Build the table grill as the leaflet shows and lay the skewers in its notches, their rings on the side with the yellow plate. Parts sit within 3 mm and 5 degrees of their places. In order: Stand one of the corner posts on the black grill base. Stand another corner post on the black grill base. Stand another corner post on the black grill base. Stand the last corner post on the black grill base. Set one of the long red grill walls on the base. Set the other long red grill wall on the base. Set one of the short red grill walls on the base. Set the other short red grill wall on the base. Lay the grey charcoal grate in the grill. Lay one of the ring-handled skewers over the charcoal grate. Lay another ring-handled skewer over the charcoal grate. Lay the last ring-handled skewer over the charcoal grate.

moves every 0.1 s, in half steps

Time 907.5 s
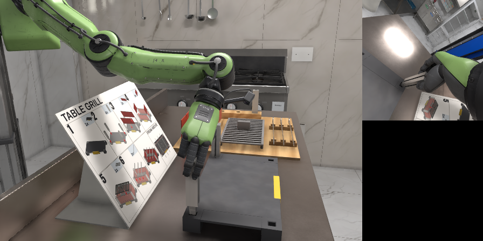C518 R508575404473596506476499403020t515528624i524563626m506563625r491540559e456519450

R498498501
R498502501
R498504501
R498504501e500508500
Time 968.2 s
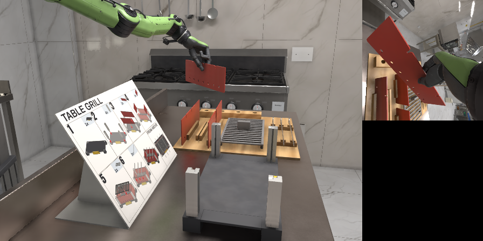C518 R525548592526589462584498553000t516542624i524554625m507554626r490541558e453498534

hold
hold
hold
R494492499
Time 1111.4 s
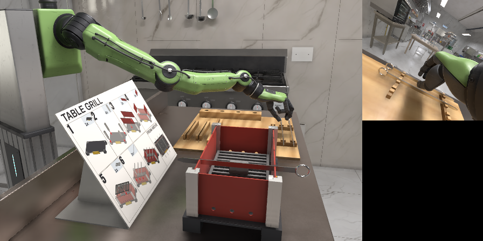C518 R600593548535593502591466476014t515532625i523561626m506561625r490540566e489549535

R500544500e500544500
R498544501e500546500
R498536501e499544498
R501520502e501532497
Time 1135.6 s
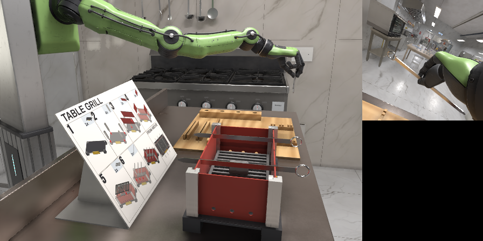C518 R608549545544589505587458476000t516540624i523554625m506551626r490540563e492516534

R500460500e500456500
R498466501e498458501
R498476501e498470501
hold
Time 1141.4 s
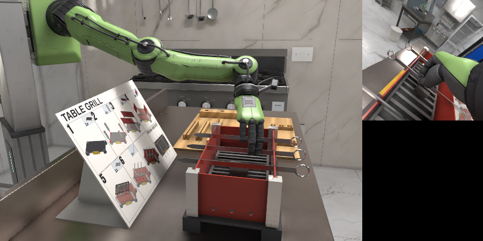C518 R547579436500599487490487401000t516540624i523554625m506551626r490540563e479525490

Rt500499500i500501500m500501500
Rt500498500i500502500m500502500
Rt500497500i500503500m500503500
Rt500496500i500504500m500504500
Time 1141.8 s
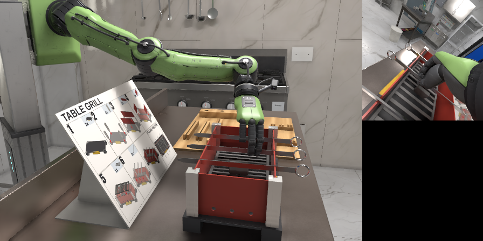C518 R547579436500599487490487401004t516537625i523557625m506554626r490540563e478525490

Rt499491500i500509501m500511500r500500501
Rt499493500i500507501r500500502
hold
Ri501501500r500500502
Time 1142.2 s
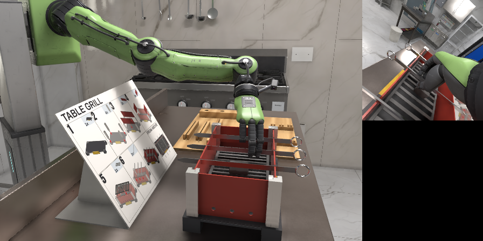C518 R547579436500599487490487401020t515529625i524565626m506564626r490540566e478525490

hold
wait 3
R500466500503506501500t500494500i500506500m500507500
R498430501506514498500t500485500i500515500m500515500
R487404502510520501500t500480500i500520500m500520500
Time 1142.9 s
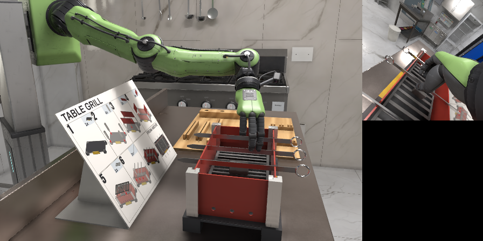C518 R547572436500599489486489402032t515523625i524571626m506571626r490540566e479522489

R473402506513522506500
R459406507517524511500
R450418511519524514500
R448436512521520515500
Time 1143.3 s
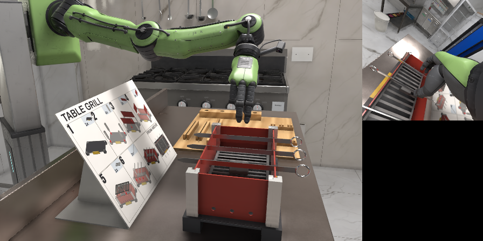C518 R541555438494600498472497404061t515509625i524585626m506585626r490540566e480513486

R453454512521514515500
R468474506514508510500
R486490504
R497500502501500502500
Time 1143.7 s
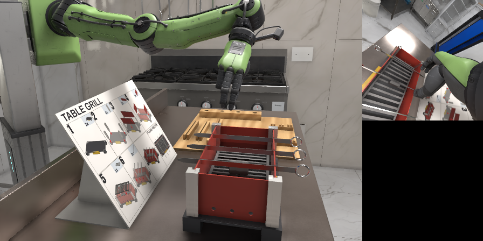C518 R533546440486598511463505407062t515508625i524586626m506585626r490540566e480508485

hold
hold
hold
hold
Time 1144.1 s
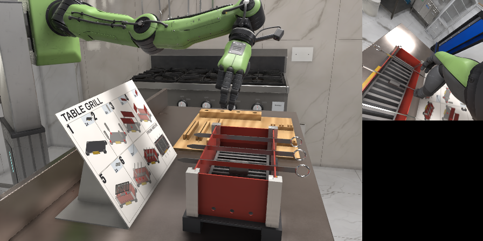C518 R533546440485598511463505407062t515508625i524586626m506585626r490540566e480508485

hold
hold
hold
hold
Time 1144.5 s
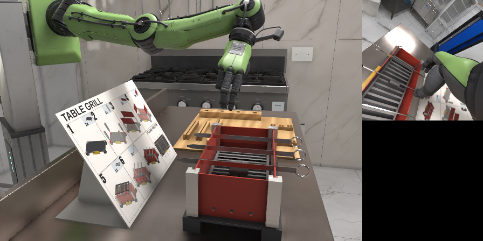C518 R533546440485598511463505407062t515508625i524586626m506585626r490540566e480508485

done
